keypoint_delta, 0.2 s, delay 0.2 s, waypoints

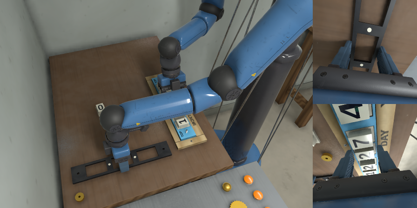R 64 740 666, 9 95 -28, 95 0 32, 53. L -116 766 433, 0 100 0, 31 0 -95, 58. Base. Camera 782, 0 75 67, 100 0 0

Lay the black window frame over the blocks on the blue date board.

R467443524465493505462514509 L537455553518500519483501480 B500500500
